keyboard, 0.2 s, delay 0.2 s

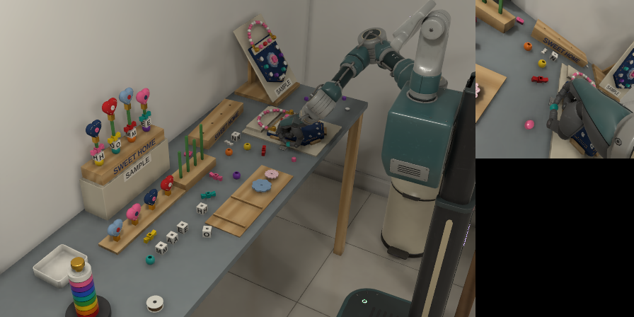R 175 1125 1695, -1 100 0, -74 0 67, 5, tips 18 33 106, 18 60 108, 6 44 66, -10 41 59, -21 41 53. Base. Camera 1155, 0 57 82, 100 0 0

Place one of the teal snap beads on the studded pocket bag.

> d29 r2 w31 q8 x5 thumb 0 1 0 index 0 -1 -1 ring 0 1 -1
